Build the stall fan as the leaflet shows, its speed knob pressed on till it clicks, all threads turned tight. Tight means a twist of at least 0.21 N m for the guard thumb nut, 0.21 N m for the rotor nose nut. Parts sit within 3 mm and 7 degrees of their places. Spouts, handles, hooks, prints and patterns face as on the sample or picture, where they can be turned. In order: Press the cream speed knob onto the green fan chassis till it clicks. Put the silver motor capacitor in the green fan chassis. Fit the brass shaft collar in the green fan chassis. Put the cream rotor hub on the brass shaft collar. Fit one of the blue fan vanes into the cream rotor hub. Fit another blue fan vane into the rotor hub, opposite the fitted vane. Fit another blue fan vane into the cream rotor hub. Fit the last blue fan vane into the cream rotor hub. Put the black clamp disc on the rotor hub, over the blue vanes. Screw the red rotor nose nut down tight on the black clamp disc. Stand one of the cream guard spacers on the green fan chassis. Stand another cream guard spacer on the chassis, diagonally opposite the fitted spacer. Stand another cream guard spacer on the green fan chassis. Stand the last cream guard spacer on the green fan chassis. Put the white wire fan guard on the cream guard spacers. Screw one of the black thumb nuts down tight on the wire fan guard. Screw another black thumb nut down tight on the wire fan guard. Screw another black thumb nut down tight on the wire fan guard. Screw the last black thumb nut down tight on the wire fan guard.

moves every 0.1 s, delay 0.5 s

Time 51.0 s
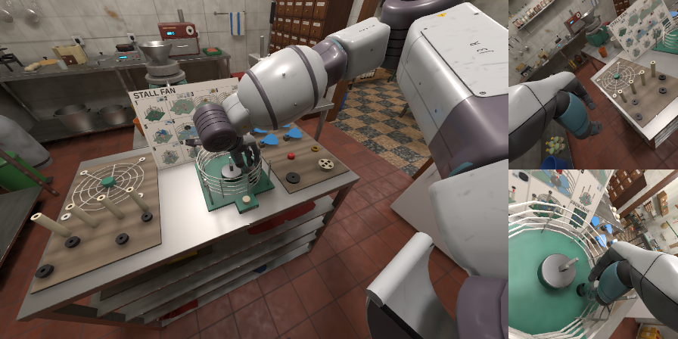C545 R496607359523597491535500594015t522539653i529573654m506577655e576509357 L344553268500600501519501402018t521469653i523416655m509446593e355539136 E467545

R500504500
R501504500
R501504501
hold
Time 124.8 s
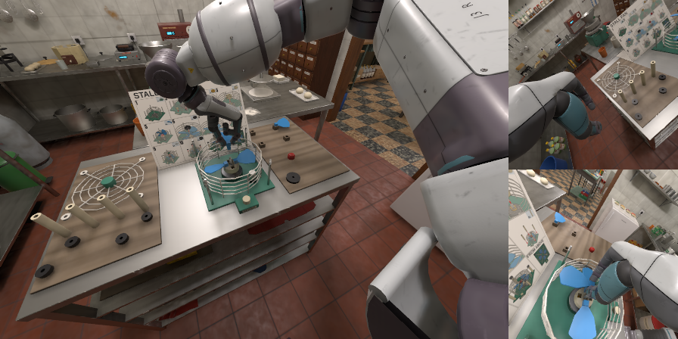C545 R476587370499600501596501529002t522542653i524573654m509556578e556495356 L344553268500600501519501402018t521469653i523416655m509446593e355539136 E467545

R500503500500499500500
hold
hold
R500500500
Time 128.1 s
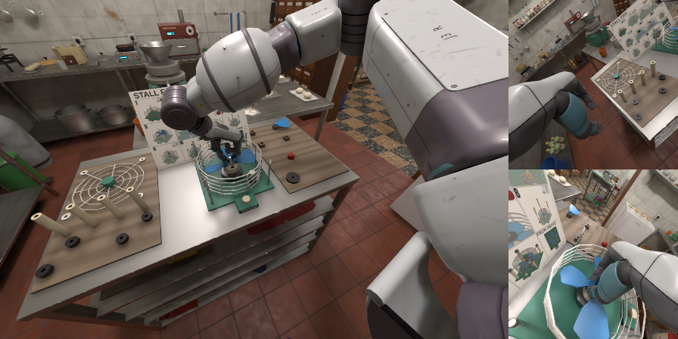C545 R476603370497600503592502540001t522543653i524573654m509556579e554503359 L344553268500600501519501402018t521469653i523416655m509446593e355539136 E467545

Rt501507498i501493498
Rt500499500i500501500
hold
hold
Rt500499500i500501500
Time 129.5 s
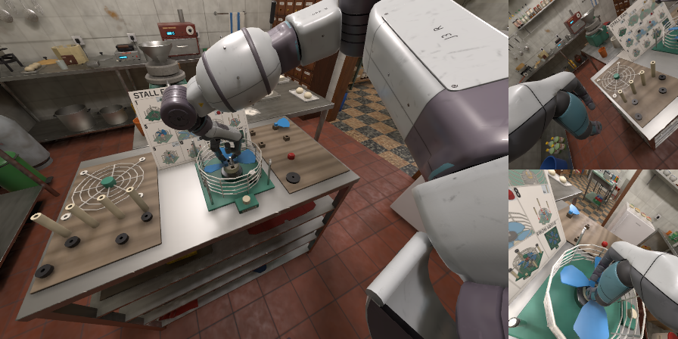C545 R476603369497600503592502540008t522538653i524577654m509556578e554503358 L344553268500600501519501402018t521469653i523416655m509446593e355539136 E467545

R499500504i499506501m500500507
R499499503t500499500i499504500m500501505
R499495502t500501500m500501504e499494498
R500489501i500498500
R500480500500497500500i500496500m500500503
R502474501500493500500
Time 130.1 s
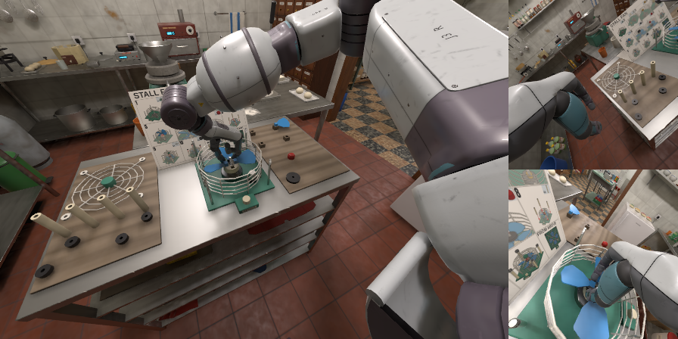C545 R476603370497600503592502540013t521535653i523582655m509555582e554503358 L344553268500600501519501402018t521469653i523416655m509446593e355539136 E467545

R507470506500488500500i500498500m500500502
R513471513500483500500m500500502
R522480523500481499500e539490493
R531491531500481499500m500499501e547500494
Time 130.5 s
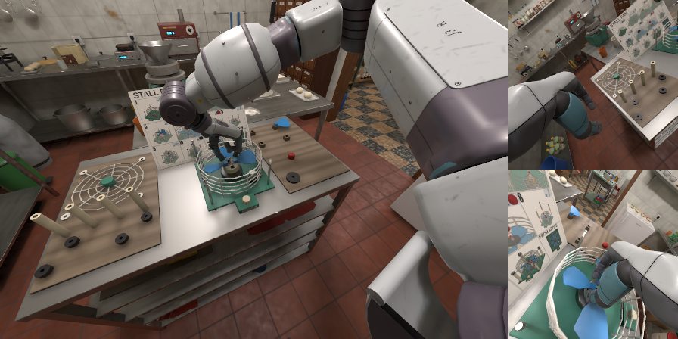C545 R475601371496600503592502539016t521534653i522585655m509556588e554500357 L344553268500600501519501402018t521469653i523416655m509446593e355539136 E467545

R536498536500481500500m500499501e558518496
R538501538500480500500e563532496
R538502540500480500500m499499501e560534493
R536502540500480500500e556534490
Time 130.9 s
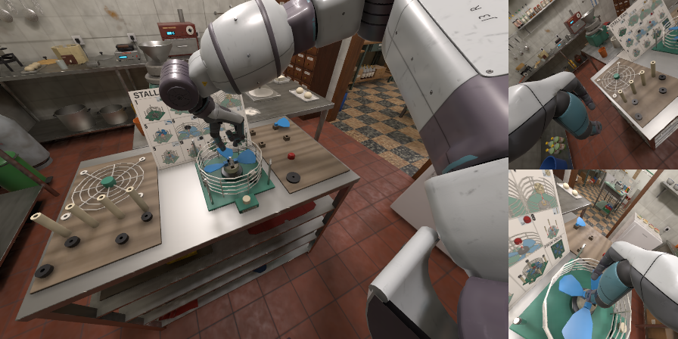C545 R478589374496600502584502554014t521534653i523582655m509556591e563495355 L344553268500600501519501402018t521469653i523416655m509446593e355539136 E467545

R534502541501481500500m500500501e550531488
R533502543501481500500e544525486
R531501545501480500500e538518485
R529502546501480500500e531514486
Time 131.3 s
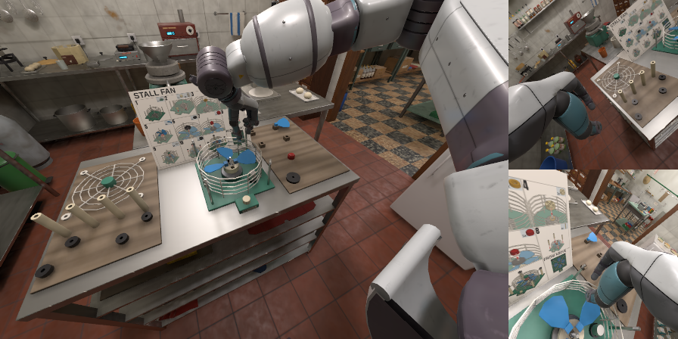C545 R492587388497600500565502576014t521534653i523582655m509555592e585501353 L344553268500600501519501402018t521469653i523416655m509446593e355539135 E467545

R527502547501481500500e525512488
R525502548501481501500e520511490
R524501549501480501500e514509493
R524502549501480501500e510507495
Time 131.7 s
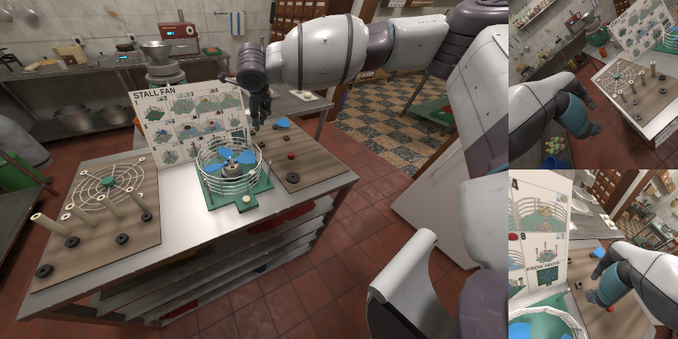C545 R506587405498600499540502591013t521534653i523582655m509554593e606513348 L344553268500600501519501402018t521469653i523416655m509446593e355539135 E467545

R523503549502481501500
R522505547502481501500
R518512538501481500500
R513518528501483500500
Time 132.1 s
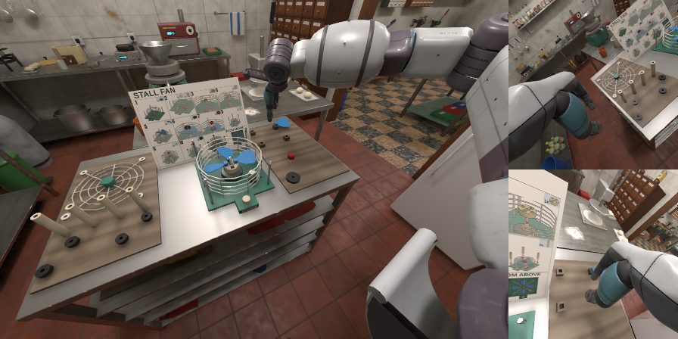C545 R517587424499600499512502599013t521534653i523582655m509555593e616518344 L344553268500600501519501402018t521469653i523416655m509446593e355539136 E467545

R507520517501487501500
R502519508501491501500
R500515503501494501500
R500510501501496501500
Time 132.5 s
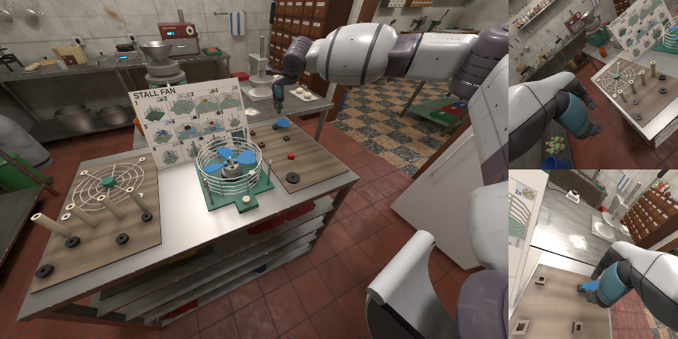C545 R527589445500600499484501599013t521534653i523582655m509555593e618521343 L344554268500600501519501402018t521469653i523416655m509446593e355539136 E467545

R500507500500498500500
R500504500500499500500
R500502500500499500500
hold
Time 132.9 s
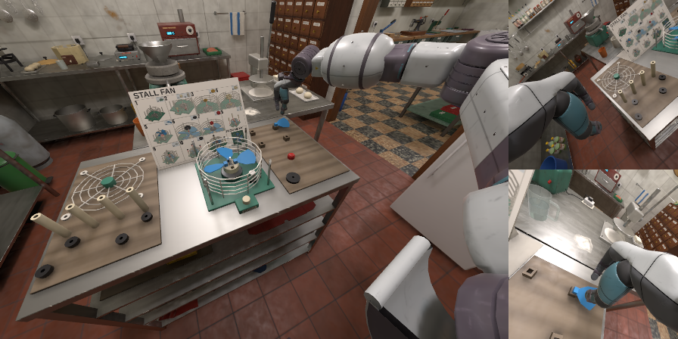C545 R531596453500600500464500593013t521534653i523582655m509555593e617525344 L344554268500600501519501402018t521469653i523416655m509446593e355539135 E467545

hold
hold
hold
hold
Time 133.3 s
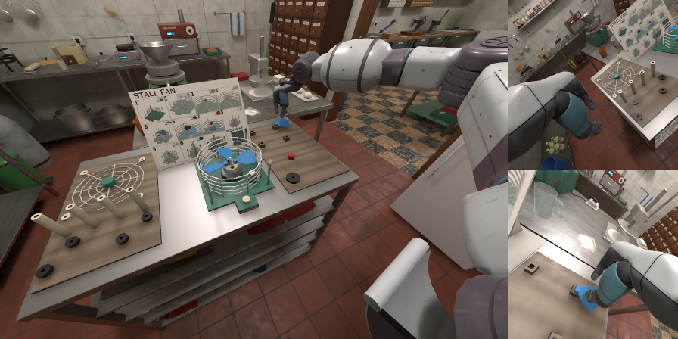C545 R531600453500600500460500592013t521534653i523582655m509555593e617526344 L344553268500600501519501402018t521469653i523416655m509446593e355539136 E467545

hold
R496506498
R492513496500499500500e496498502
R491520495
R492521496
R496519497
R499514499
R500509500
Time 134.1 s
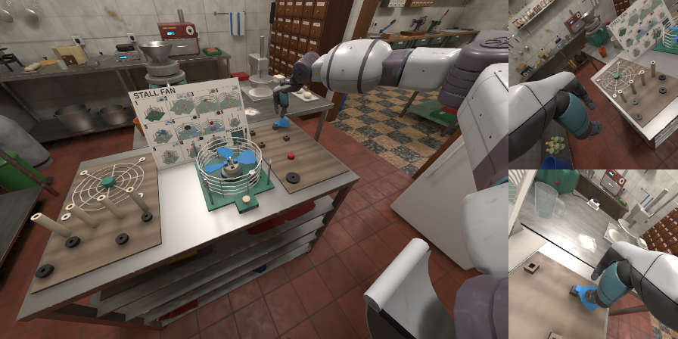C545 R531601453500600500460500592013t521534653i523582655m509555593e617526344 L344553268500600501519501402018t521469653i523416655m509446593e355539136 E467545

R500506500t500501500i500498500
R500504500t500504500i500496500
R500503500t500503500i500496499m500500499
Rt500499500i500498500m499500500
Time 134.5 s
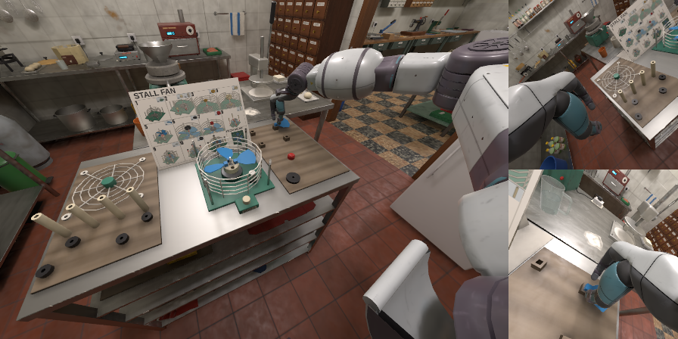C545 R528609451500600500459500591013t521534653i523582655m509555593e615527346 L344554268500600501519501402018t521469653i523416655m509446593e355539135 E467545

Rt500501500
Rt500503499i500497499m500500499
Rt500500501i500499500m501500500
Rt500502500i501496500
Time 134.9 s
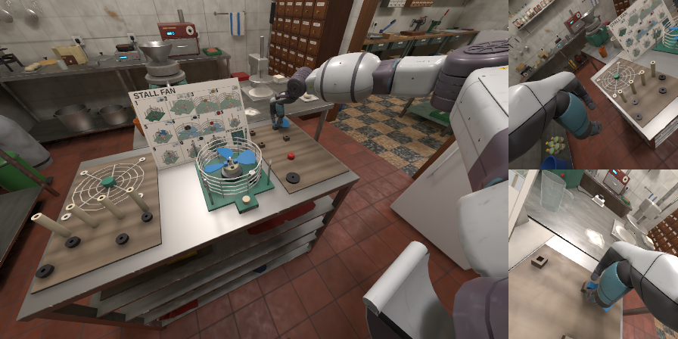C545 R528612451500600500459500591011t521535653i523580655m509555593e615528346 L344554268500600501519501402018t521469653i523416655m509446593e355539136 E467545

Rt500503501i500497501m500500501
Rt500505500i500496500
Rt500505500i501495500
Rt500503499i501497499
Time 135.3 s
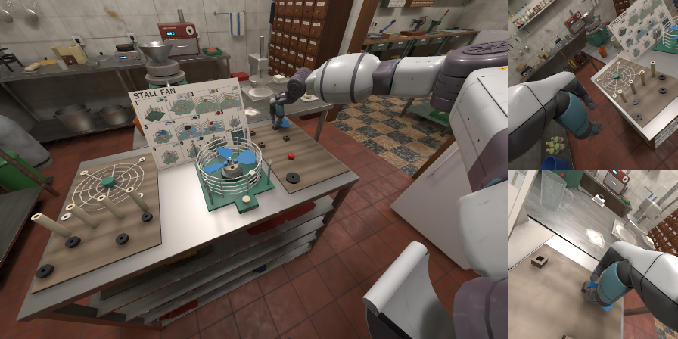C545 R527612451500600500459500591007t522538653i524576654m508555592e614528346 L344554268500600501519501402018t521469653i523416655m509446593e355539136 E467545

Rt500507498i501492498m500500497
Rt501512496i502488495m500499496
Rt501513496i502487495
Rt501513496i502486496m500500496
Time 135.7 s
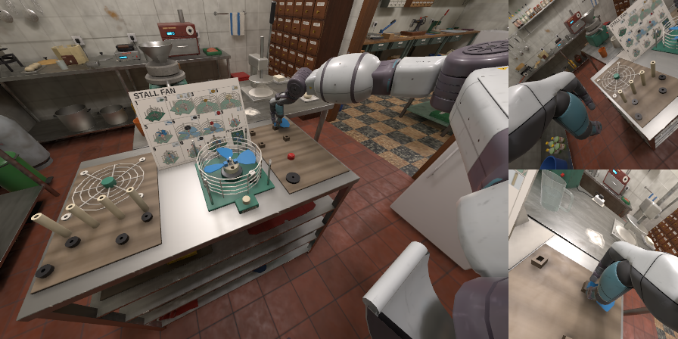C545 R527612451500600500459500591004t522540654i524574655m509555593e615528346 L344554268500600501519501402018t521469653i523416655m509446593e355539136 E467545

Rm500500496
Rm500500496
Rm500500496
hold
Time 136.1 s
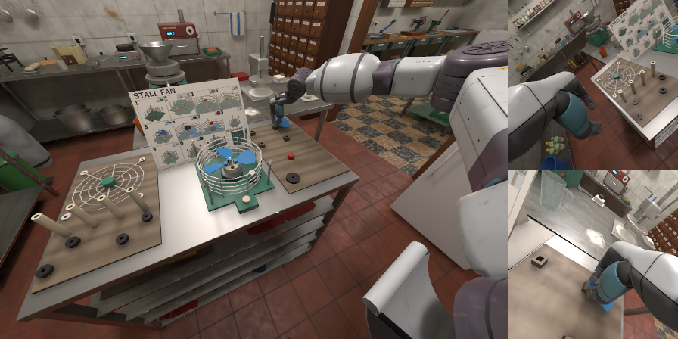C545 R528612451500600500459500591001t522541653i524573655m509554590e615528346 L344554268500600501519501402018t521469653i523416655m509446593e355539135 E467545

R501499500m500500496
R501492500
R500483499m500500497
R498475496500503500500
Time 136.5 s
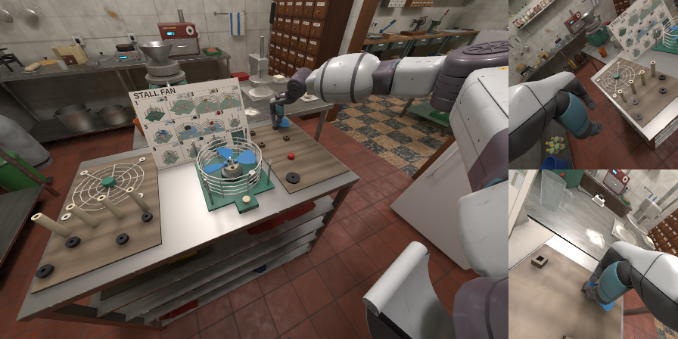C545 R527612451500600500459500591001t521542653i524572655m509554585e615528346 L344554268500600501519501402018t521469653i523416655m509446593e355539136 E467545

R495475490500507500500m500501498
R487478477500511500500
R480482464500515499500e504489496
R476484457500517499500e499488499
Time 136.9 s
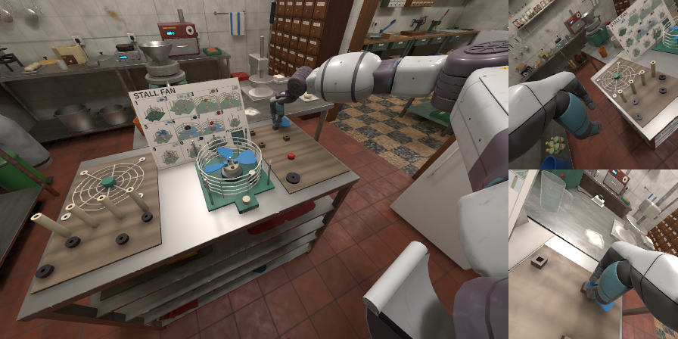C545 R528610451500600500459500591001t522542653i524572655m509554581e615528346 L344554268500600501519501402018t521469653i523416655m509446593e355539135 E467545

R475484455500518499500
R475485455500518499500
R474484455499518499500
R474485455499518499500e481486509
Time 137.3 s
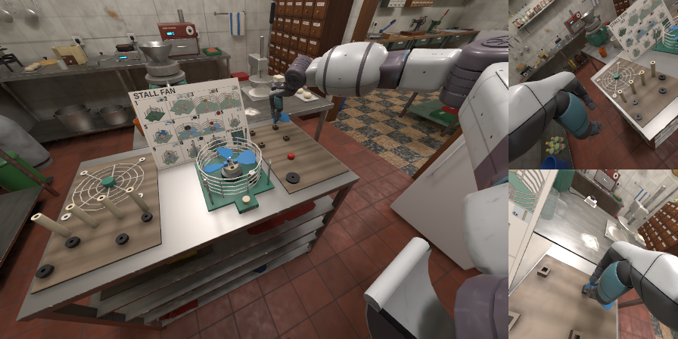C545 R524601444500600500470500595002t521542653i524572655m509555579e617526344 L344554268500600501519501402018t521469653i523416655m509446593e355539135 E467545

R475485455499518498500e477481510
R475485454499518498500
R475485454499518498500t503513496m500501500
R475485455498518499500
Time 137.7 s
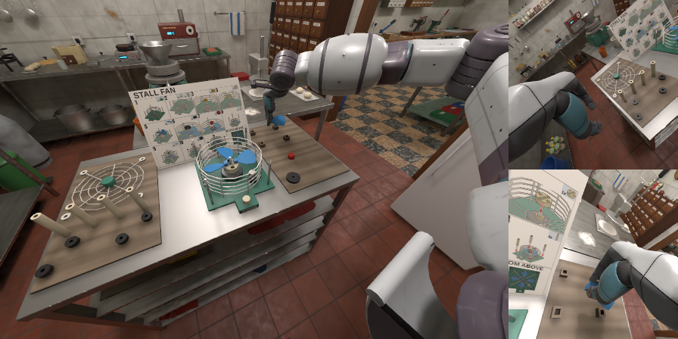C545 R514593425500600501496499600002t521542653i524572655m509555579e617521344 L344553268500600501519501402018t521469653i523416655m509446593e355539136 E467545

R475485455498518499500e463482512
R475486455498518498500e460478511
R474485455499518498500
R474486455499519498500
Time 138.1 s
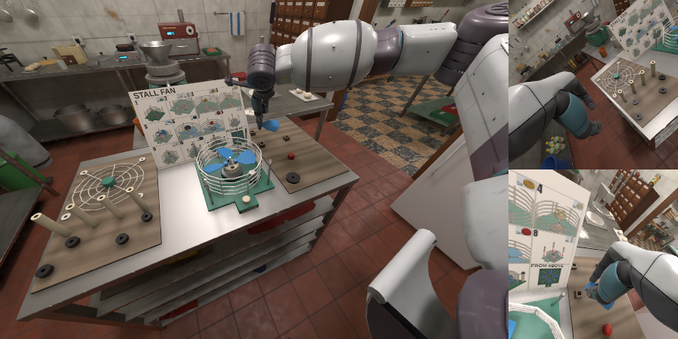C545 R504587407501600501523499597002t521542653i524572655m509555579e609515347 L344553268500600501519501402018t521469653i523416655m509446593e355539136 E467545

R476490457498519499500
R479498461498518499500e457486506
R482506467498518498500e457481503
R485514473498519498500e461487503
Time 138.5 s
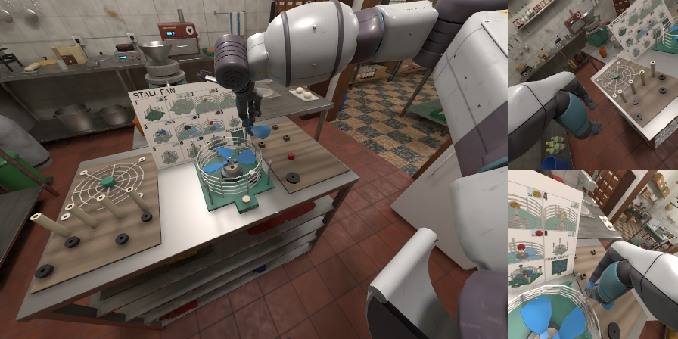C545 R494581388501600500547499588002t521542653i524572655m509556579e595508352 L344553268500600501519500402018t521469653i523416655m509446593e355539136 E467545

R487521478498519499500e464491502
R491528484498518499500e468493501
R494529490499515500500e474500502
R497526495499512500500
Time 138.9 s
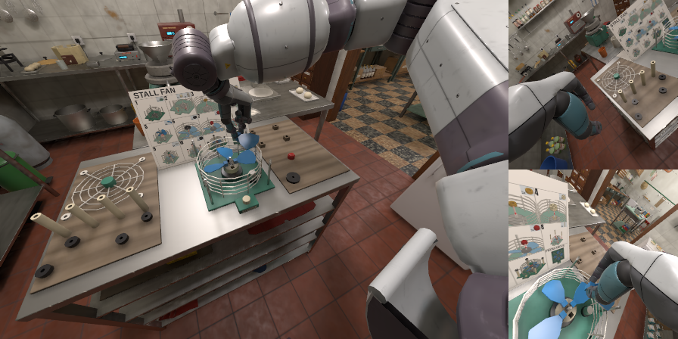C545 R485578371502600499569499572002t521542653i524572655m509556579e578502355 L344553268500600501519500402018t521469653i523416655m509446593e355539136 E467545

R499521498499508500500
R500515499499505500500
R500509499499503500500
R500506499500502500500
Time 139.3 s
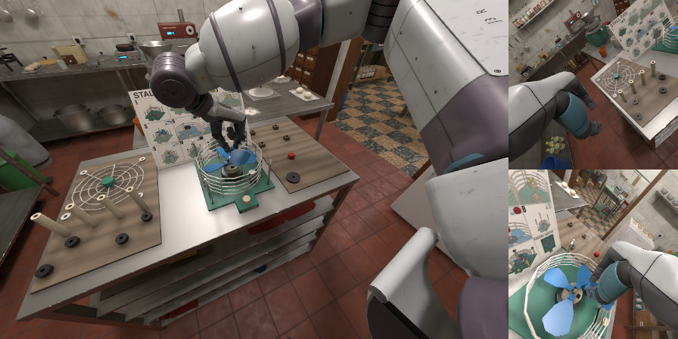C545 R481587363502600497586499551002t521542653i524572655m509556579e563497356 L344553268500600501519501402018t521469653i523416655m509446593e355539136 E467545

R500504500500501500500
hold
hold
hold
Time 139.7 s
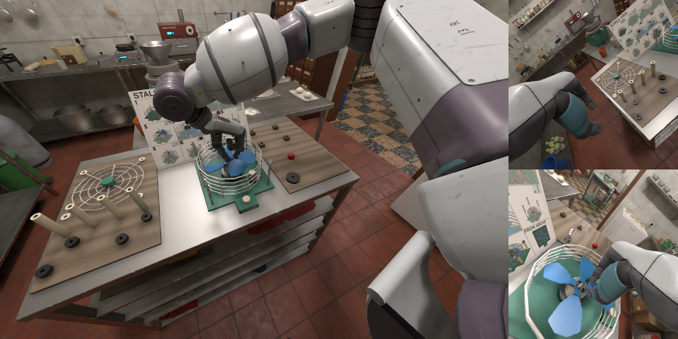C545 R480595362502600496591500541002t521542653i524572655m509556579e558501357 L344553268500600501519501402018t521469653i523416655m509446593e355539135 E467545

hold
hold
Rt503513497
hold
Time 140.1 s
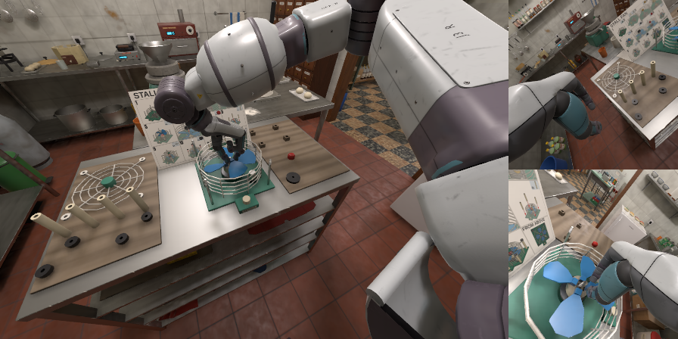C545 R480597362502600496592500540002t521542653i524572655m509556579e558502358 L344553268500600501519501402018t521469653i523416655m509446593e355539136 E467545

hold
R500502500500501500500
R501503500501502501500
R501504500
R501505499501501501500
R500506499
R500506500
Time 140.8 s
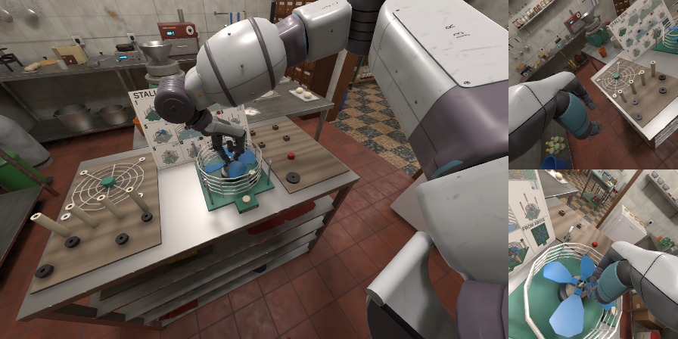C545 R480596362502600496592500540002t522542653i524572655m509556579e558502358 L344553268500600501519501402018t521469653i523416655m509446593e355539136 E467545

R500505500
R500504500
hold
hold
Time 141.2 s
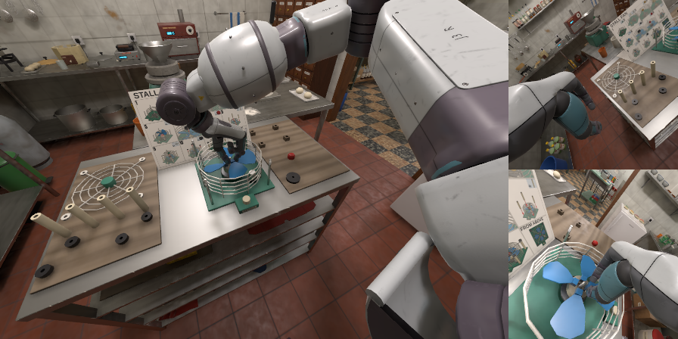C545 R480598362501600497592500538002t522542653i524572655m509556579e558503358 L344553268500600501519501402018t521469653i523416655m509446593e355539136 E467545

hold
R500506500t504520493i504480492
R500510500t505527490i505473488
R500511500i505473488
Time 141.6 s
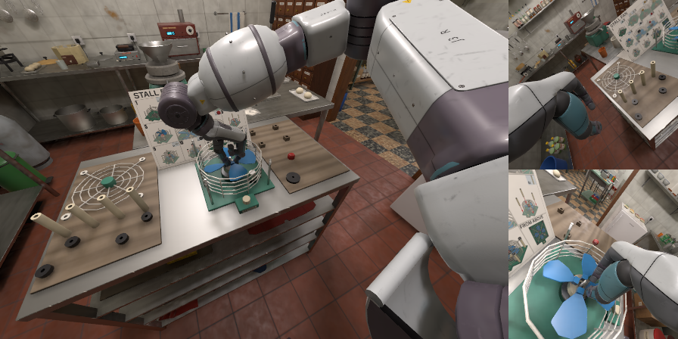C545 R480600362500600497592501538002t522542653i524572655m509556579e558504359 L344553268500600501519501402018t521469653i523416655m509446593e355539136 E467545

R500510500t505527490i504473488
R501508501
R501506501
hold
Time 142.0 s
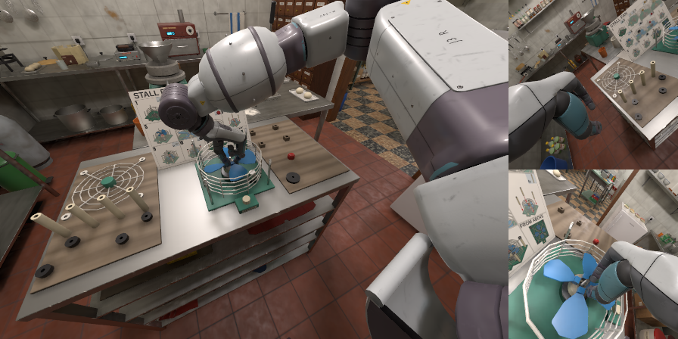C545 R480601362500600497592501538001t522542653i525572655m509556579e557505359 L344553268500600501519501402018t521469653i523416655m509446593e355539136 E467545

R500507501
hold
hold
R501504501e498497499
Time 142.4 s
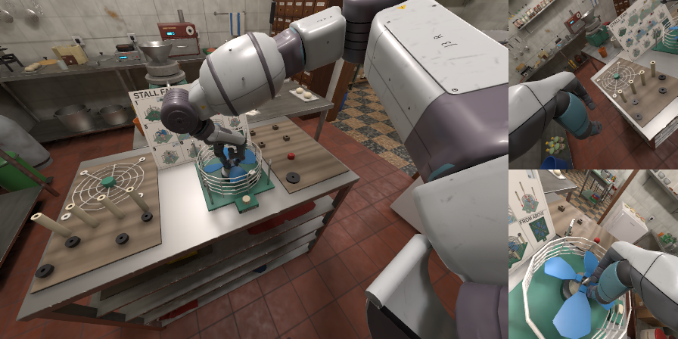C545 R480603362500600497592501538001t522542653i524571655m509556579e557506359 L344553268500600501519501402018t521469653i523416655m509446593e355539136 E467545

R501501501t504521493i504480492e499497499
R500501501t501507498i501493498
Rt500499500i500501500
hold
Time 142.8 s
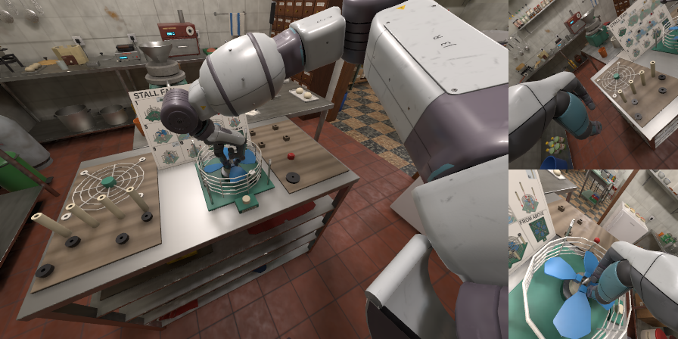C545 R480603362500600498592500538001t522542653i524571655m509556579e557506360 L344553268500600501519501402018t521469653i523416655m509446593e355539136 E467545

Ri500501500
Rt501500500
Rt500498500i499503500
Rt501496500i499506500m500499503
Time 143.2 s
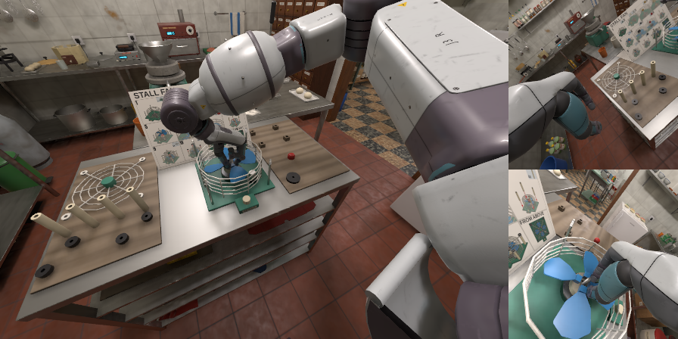C545 R480603362501600497592501538003t521541653i524572655m509556579e557505359 L344553268500600501519501402018t521469653i523416655m509446593e355539136 E467545

Ri499507500m500499504
Ri499507500m500499509
Rt500498499i499506500m500499505
Rm500500503
Rt500499500i500500501m500500503
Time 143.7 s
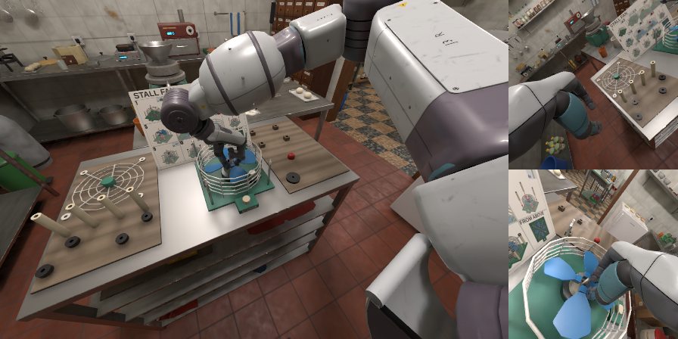C545 R480603362501600497592501538005t521539654i524573655m509556579e557505359 L344553268500600501519501402018t521469653i523416655m509446593e355539136 E467545

R500500500i500497500
Rm500500503
Rm500500503
Rt500497500i500502500
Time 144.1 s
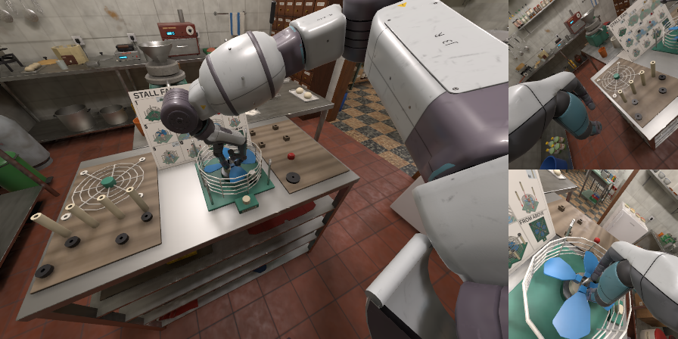C545 R480603362501600497592501538011t522536653i523581654m509555587e557505359 L344553268500600501519501402018t521469653i523416655m509446593e355539136 E467545

R500500499m500500502
R500500497t500497500
R500500496t500499500
R501499496t500501500
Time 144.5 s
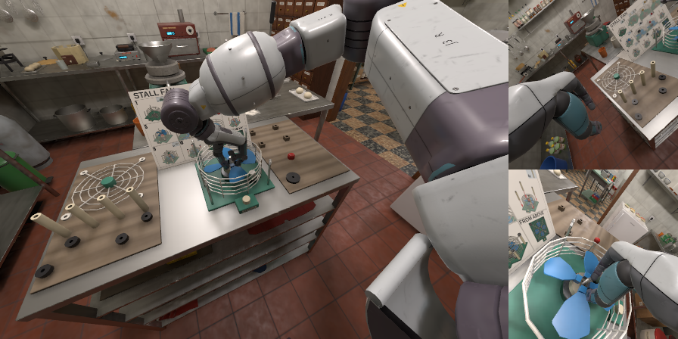C545 R480603362500600497592501538011t522535653i523580655m509554590e557505359 L344553268500600501519501402018t521469653i523416655m509446593e355539136 E467545

R501496497t500502500
R500491499
R500486500
R500484500
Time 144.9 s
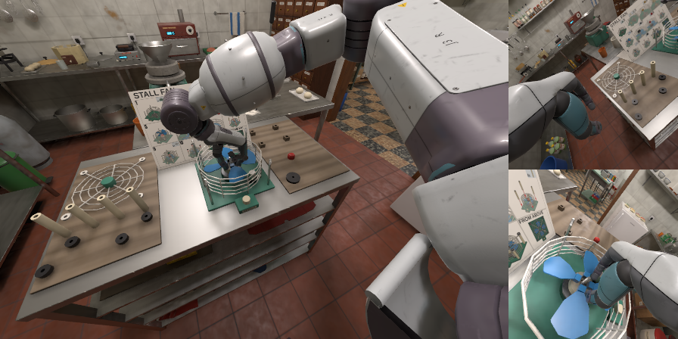C545 R480603361500600497592501538015t521532653i523582655m509554592e557505359 L344553268500600501519501402018t521469653i523416655m509446593e355539136 E467545

R500486500
R500490500
hold
R500501500
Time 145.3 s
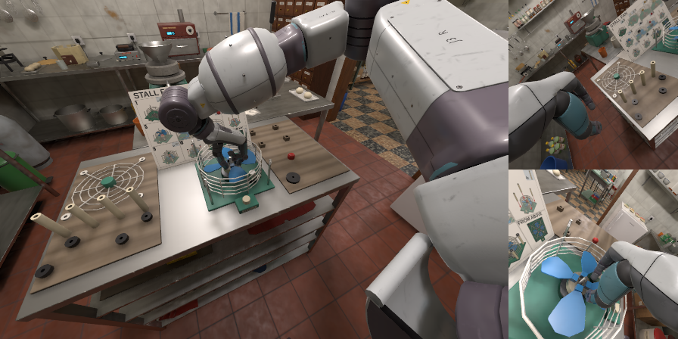C545 R480601360500600497592501538013t522534653i523582655m509554592e557504359 L344553268500600501519501402018t521469653i523416655m509446593e355539136 E467545

hold
hold
hold
hold
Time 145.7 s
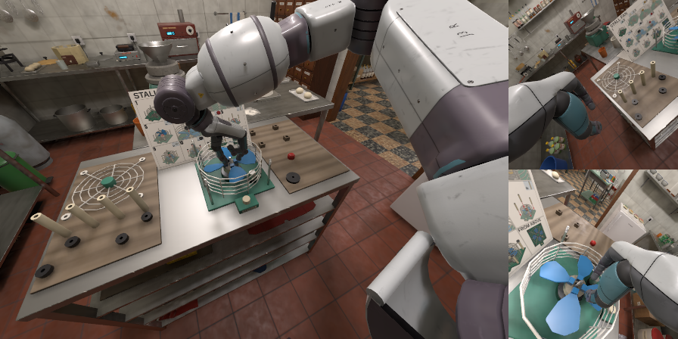C545 R480595360500600497592501538013t522534653i523582655m509554592e559502358 L344553268500600501519501402018t521469653i523416655m509446593e355539136 E467545

Rt500496501i499506501
Rt499482503i498521503
Rt499466502i498532501
Rt500461498i499538496
Rt501470495i501527495
Ri501515497
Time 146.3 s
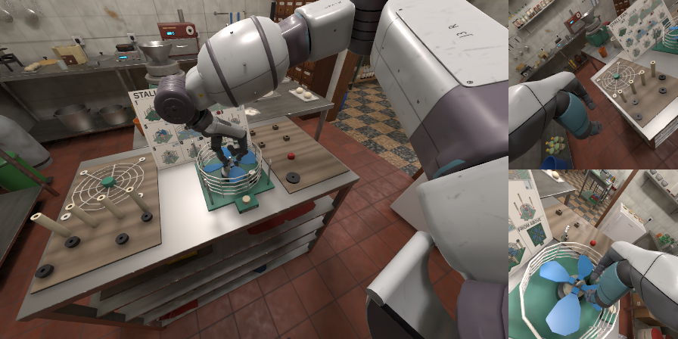C545 R480596360501600497592501538013t522534653i523582655m509554592e559502358 L344553268500600501519501402018t521469653i523416655m509446593e355539136 E467545

Rt500493498
Ri500501500
hold
hold
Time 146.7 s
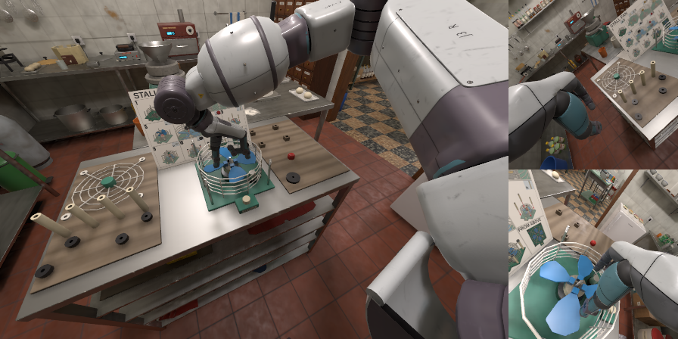C545 R480596360501600497592501538070t521497655i521620655m509554592e559502358 L344553268500600501519501402018t521469653i523416655m509446593e355539136 E467545

hold
hold
hold
hold
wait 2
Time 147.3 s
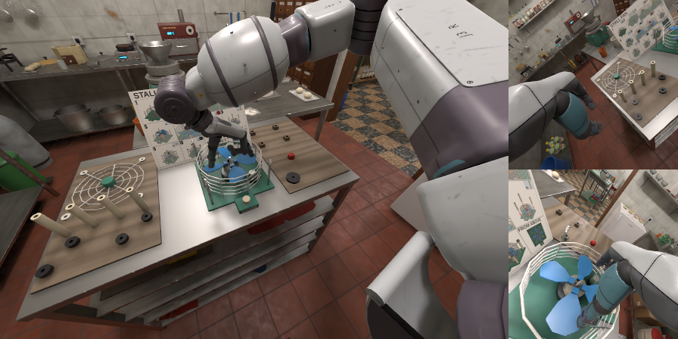C545 R480596360501600497592501538085t521486651i522630653m509554592e559502358 L344553268500600501519501402018t521469653i523416655m509446593e355539136 E467545

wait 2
R501489500500499500500t501505501i500499500
R504480500500497500500t500511502i499496501e508486495
R520478499501493500500t500513502i499493502
R537482498501491500500t500512501i500491502
R550489498500490500500t500511500i500490501
R556495498500490500500t500510500i500490500
R557498498500491500500t500509499i500491499e566508484
R556499498500491500500t500509494i500491499e567511480
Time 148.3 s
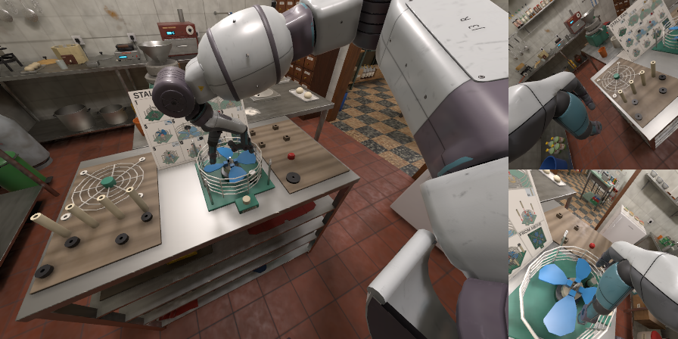C545 R482590360501600497591500541077t521494653i521627653m509554592e560499357 L344553268500600501519501402018t521469653i523416655m509446593e355539135 E467545

R556500497501490499500t502511487i500490496e568518477
R556503497501490499500t502510484i501490491e570526473
R553514498501489500500t501505489i502490486e566535470
R547525499500488500500t501505492i503491485e560543469
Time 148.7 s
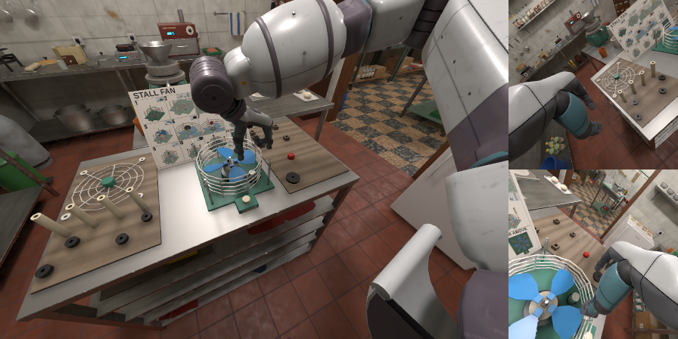C545 R503586359500600498584501554056t521508653i521613655m509554592e583499353 L344553268500600501519501402018t521469653i523416655m509446593e355539135 E467545

R535535499500488500500t501506496i500499501e549548473
R523540499501489500500t500501497i499502501e534546479
R512536500501492500500t500501499i501498496e521535487
R505528500501494500500i502497492e510522493
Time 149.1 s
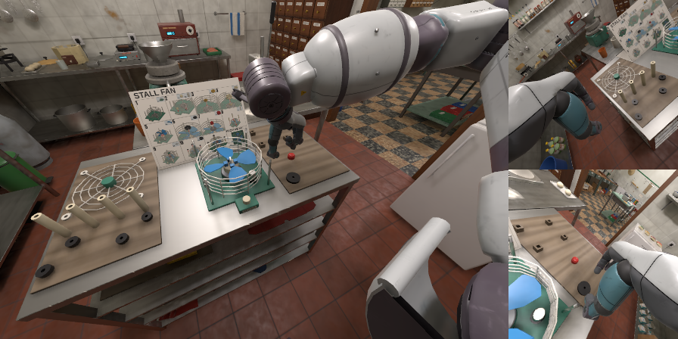C545 R526587358500600499575500566035t524521639i522599648m509554592e613507343 L344553268501600501519501402018t521469653i523416655m509446593e355539135 E467545

R501518500i501497495e505511498
R500512500500498501500t500504499i500496500m500500499
R499507500t500498500i500499500m500500501
R500505500500499500500t500499500
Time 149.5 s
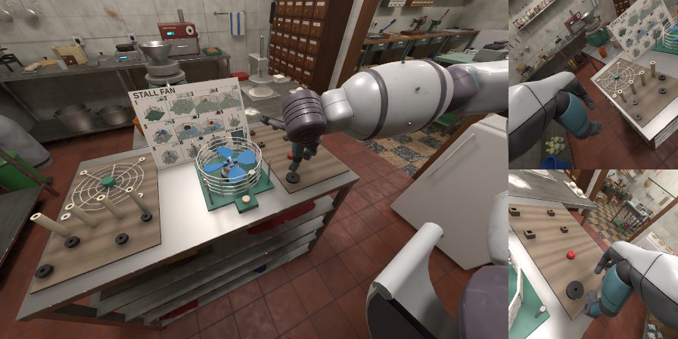C545 R540601357500600499563501578029t524525633i523595642m509554592e634526331 L344553268500600501519501402018t521469653i523416655m509446593e355539135 E467545

hold
hold
hold
hold
